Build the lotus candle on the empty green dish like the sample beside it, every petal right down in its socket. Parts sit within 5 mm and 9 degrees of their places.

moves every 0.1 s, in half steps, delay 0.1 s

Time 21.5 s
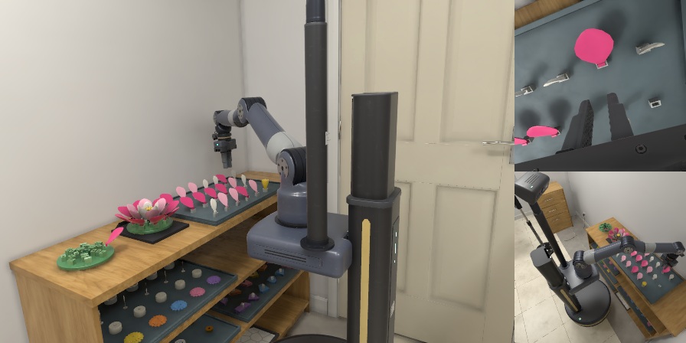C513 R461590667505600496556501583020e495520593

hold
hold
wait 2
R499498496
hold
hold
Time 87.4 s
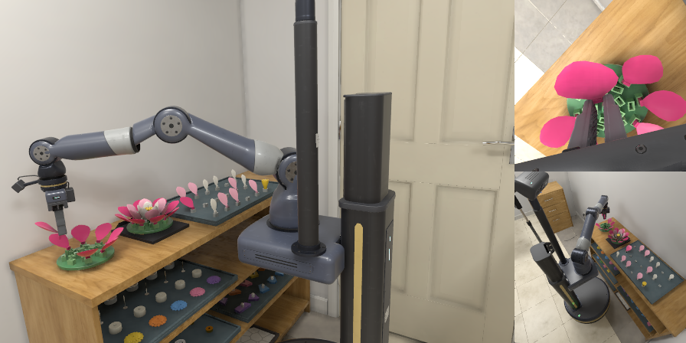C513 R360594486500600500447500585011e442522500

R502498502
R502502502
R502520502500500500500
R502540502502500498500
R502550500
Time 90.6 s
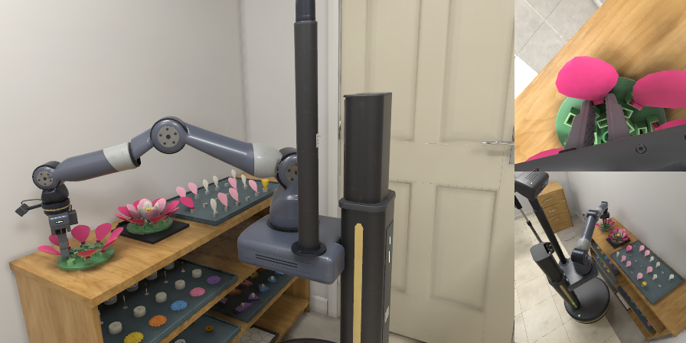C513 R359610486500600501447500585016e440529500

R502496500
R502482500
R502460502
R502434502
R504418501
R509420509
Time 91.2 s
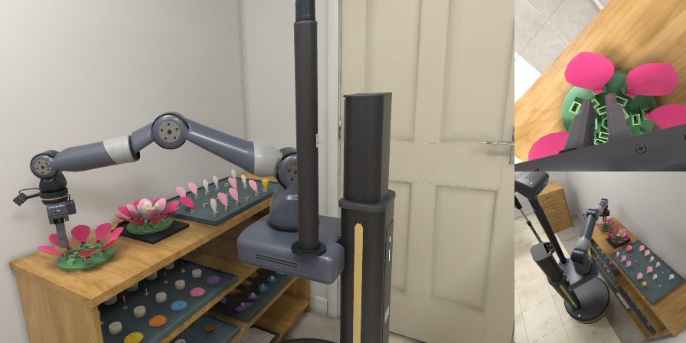C513 R359600486500600501447500585016e441525500

R520438521500504500504
R533456541500512500500
R547470557500518498500
R565484577502526498500
R573494590502532498500
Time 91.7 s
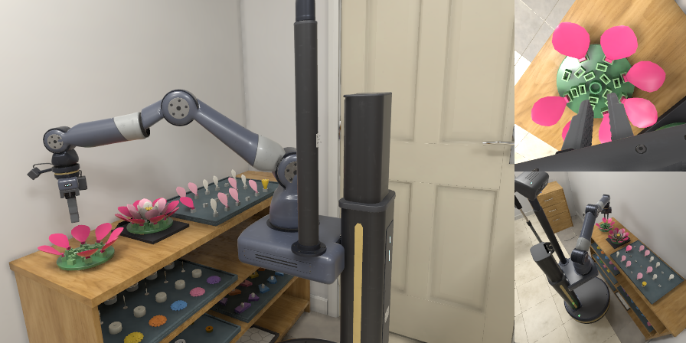C513 R369587499501600501459500591020e451506507

R578496597500534498500
R578496595500532498500
R580498597502532498500
R578498597502532498500
R578498595502534498500
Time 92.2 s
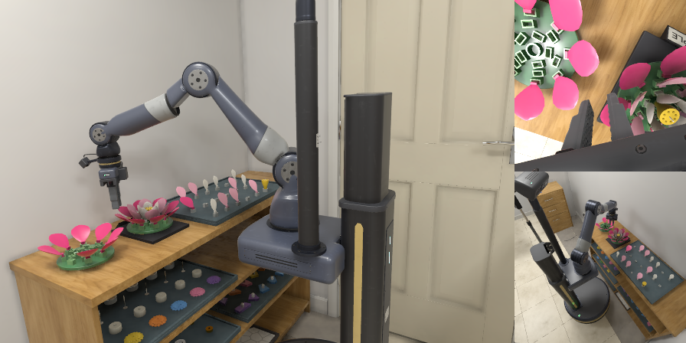C513 R389587522502600500486500599020e462493516

R580498597500534498500
R578498595500532498500
R578498597499532496500
R576498595499532496500
R578500597502534498500
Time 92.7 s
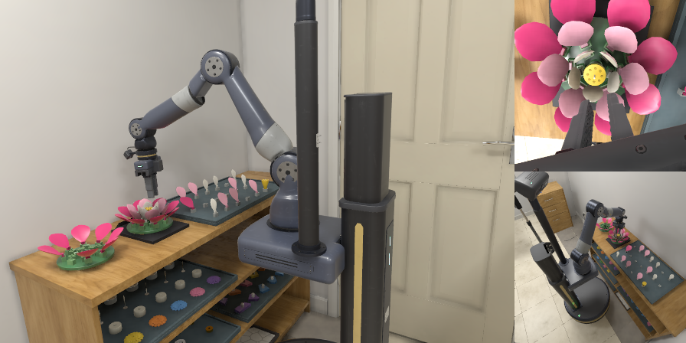C513 R410587548504600499517501599020e475484527

R578502595502534498500
R575504593500532498500
R568512584500530498500
R560518574500528498500
R543520554500520498500
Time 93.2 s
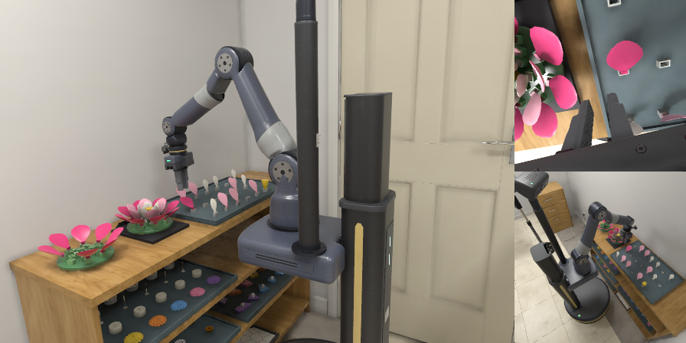C513 R430589573505600497546501589020e485481537

R530516536502514500500
R515508516502508500500
hold
R500500500
hold
R502504500
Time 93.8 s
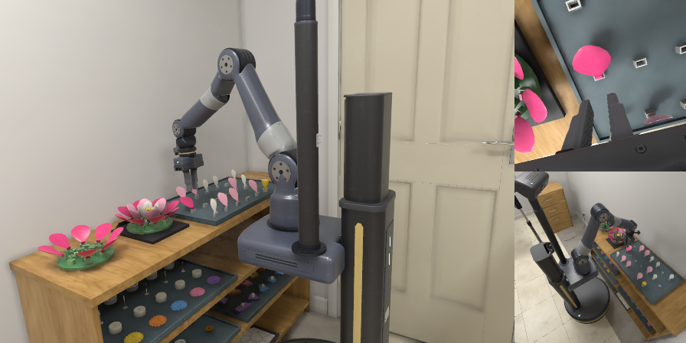C513 R435592579505600496554500584020e486482542

R502526500500498500500
R504550501500496498500
R504564501
R502564500500498500500
R502552498
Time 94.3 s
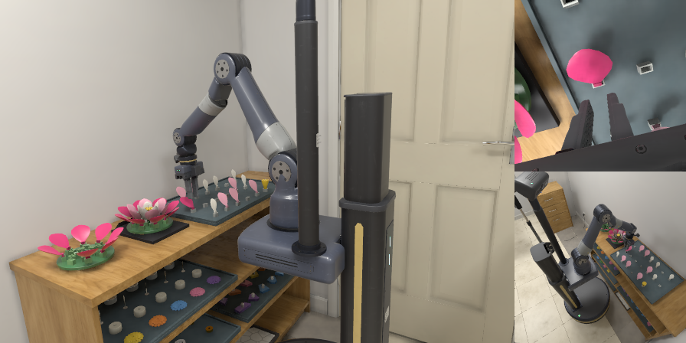C513 R435601580506600496553500585020e482485545

R502538500
R502520500
R502510500500500500489
hold
R500500500
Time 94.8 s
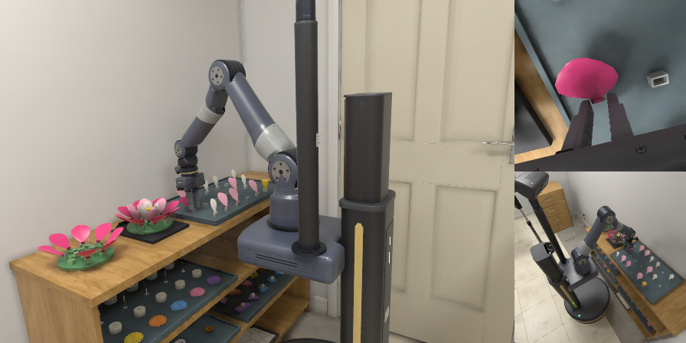C513 R435611579506600496552500585014e478489548

hold
R500498500502500502497
R500486500500500502497
R500470500500500500497
R502446500
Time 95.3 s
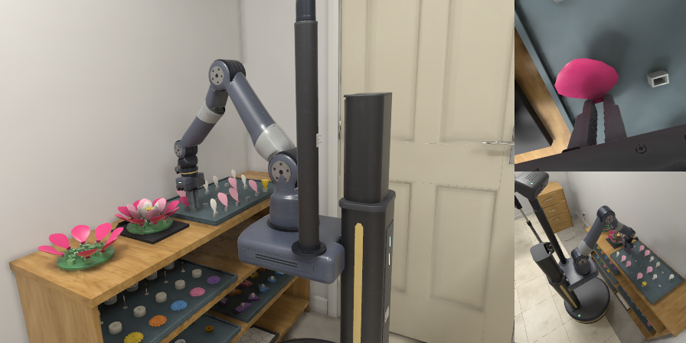C513 R435610579506600497552500585011e478489548

R502428498
R496414490500498500500
R487414480500494500500
R473432460500482502500
R462456439500468502500
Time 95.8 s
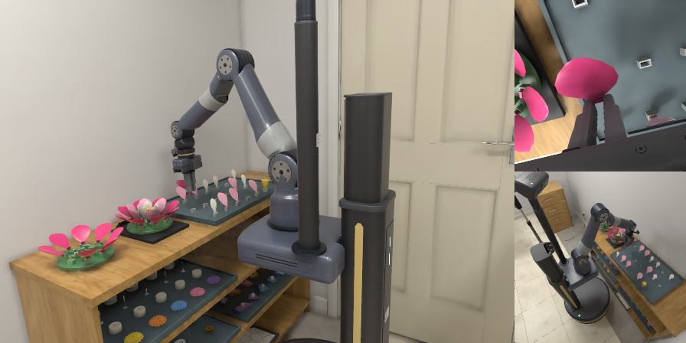C513 R434590577506600497550499586011e486481540

R449476419500456500500
R436490405500448502500
R434498401498444502500
R434498399498444502500
R434500399498444502500
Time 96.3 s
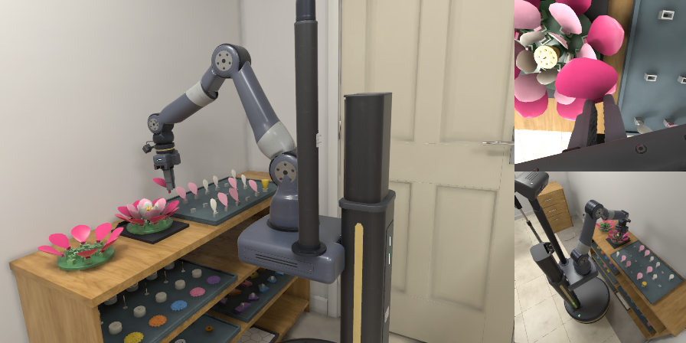C513 R419584555505600500511499599011e482480530

R434500399498446502500
R434498399499446504500
R434498399499444504500
R436500401498444502500
R434500401498446502500
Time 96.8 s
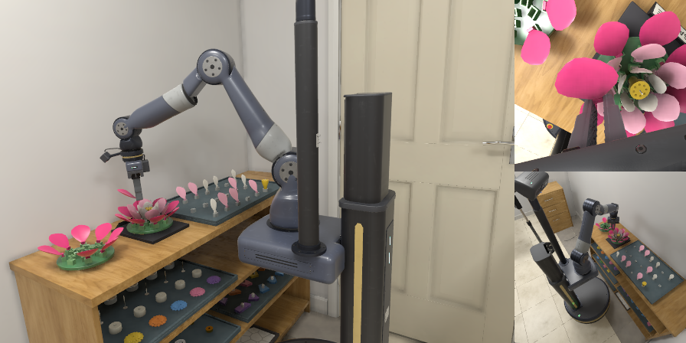C513 R399584528503600502459499591011e472485519

R434500399498446502500
R436500401496446503500
R433504397496444503500
R436510403498446502500
R442522412498448502500
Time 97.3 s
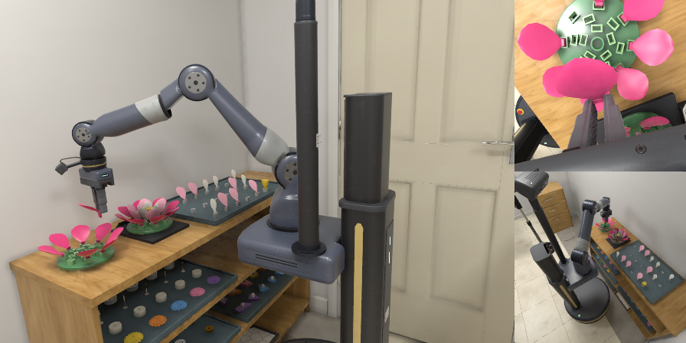C513 R380585500501600501419500558011e459496507

R450534425496452501500
R463536443496464501500
R478530463498478502500
R491514483500490502500
hold
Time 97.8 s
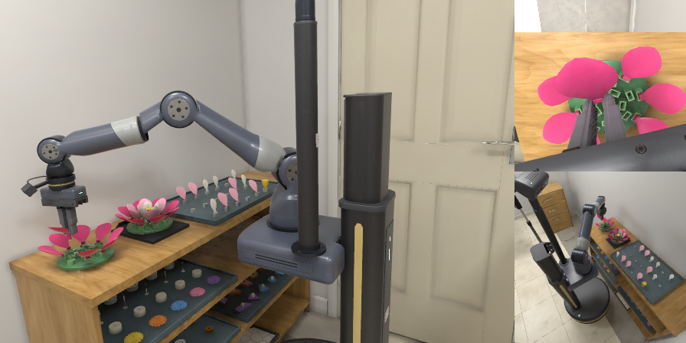C513 R368593481500600500403500524011e448512498

R502498502498500500500
hold
hold
hold
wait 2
R504496501
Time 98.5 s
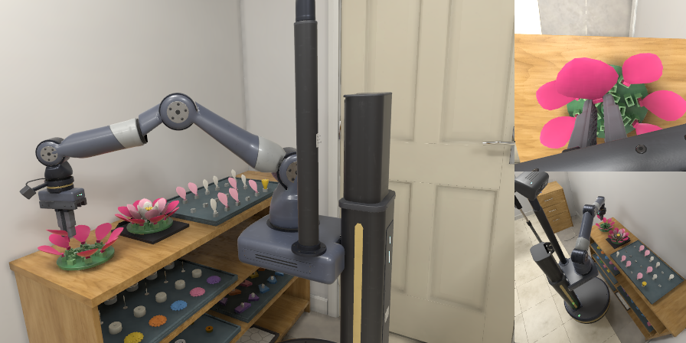C513 R367593481500600500403500522011e448513498

hold
hold
hold
R502520502
R502542502
R502552500
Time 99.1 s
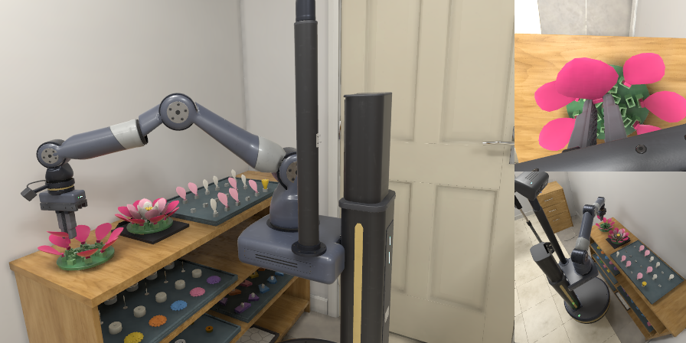C513 R368596481500600500403500522011e447513498

R502546500500500502500
R502534500
R502518502
R502512502
R502516502
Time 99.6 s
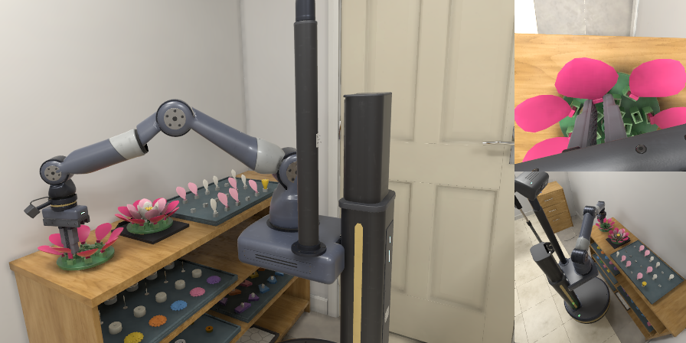C513 R368606481500600500403500522011e445517497

R502518500
R502518500
R502516502
R502514502
hold
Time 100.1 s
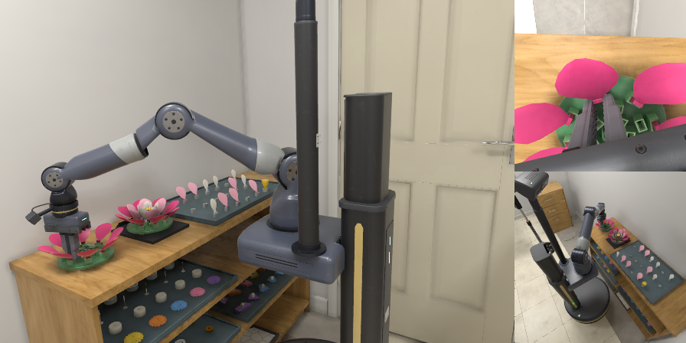C513 R368610481500600500403500522011e444519497

R502510502
hold
hold
R502504502
R502500502500500500505
R502498502
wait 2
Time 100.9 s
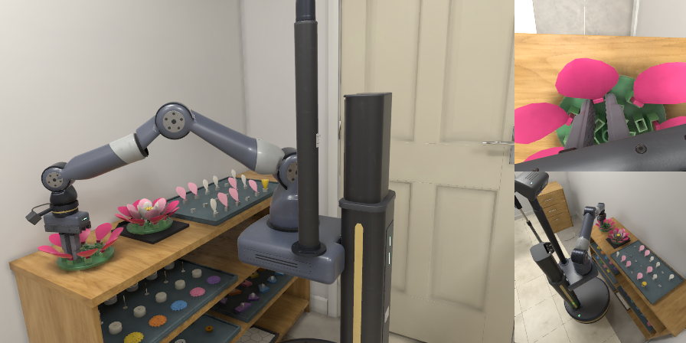C513 R368610481500600500403500522016e444519497

R502494500
R502480500
R502460500
R502436502
R505420503
R508420511500502500500
